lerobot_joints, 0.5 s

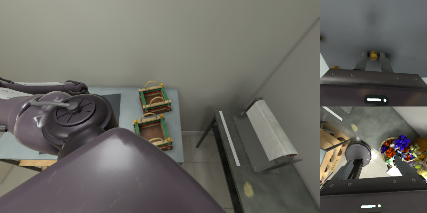R joints 0 138 13 118 -73 47 131, 380 -342 415, 0 0 -100, 0 -100 0, 110. L joints 86 127 -127 96 -49 -1 14, 75 603 22, 0 0 -100, 69 73 0, 32. Torso joints 812. Base. Head 50 52. Camera 100 59 696, 39 47 -79, 77 -64 0
{"right_j1.pos": 0.4, "right_j2.pos": 137.8, "right_j3.pos": 13.2, "right_j4.pos": 117.7, "right_j5.pos": -72.8, "right_j6.pos": 47.0, "right_j7.pos": 130.9, "right_grip.pos": 100, "left_j1.pos": 85.7, "left_j2.pos": 127.5, "left_j3.pos": -127.3, "left_j4.pos": 96.0, "left_j5.pos": -49.0, "left_j6.pos": -1.2, "left_j7.pos": 13.9, "left_grip.pos": 29, "t1.pos": 811.8, "forward.pos": 0.0, "left.pos": 0.0, "turn_left.pos": 0.0, "pan.pos": 50.1, "tilt.pos": 51.9}

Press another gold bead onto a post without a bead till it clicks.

{"right_j1.pos": 0.4, "right_j2.pos": 137.8, "right_j3.pos": 13.2, "right_j4.pos": 117.7, "right_j5.pos": -72.8, "right_j6.pos": 47.0, "right_j7.pos": 130.9, "right_grip.pos": 100, "left_j1.pos": 85.7, "left_j2.pos": 127.3, "left_j3.pos": -127.3, "left_j4.pos": 95.9, "left_j5.pos": -49.1, "left_j6.pos": -1.1, "left_j7.pos": 14.0, "left_grip.pos": 0, "t1.pos": 811.8, "forward.pos": 0.0, "left.pos": 0.1, "turn_left.pos": 0.0, "pan.pos": 50.0, "tilt.pos": 51.9}
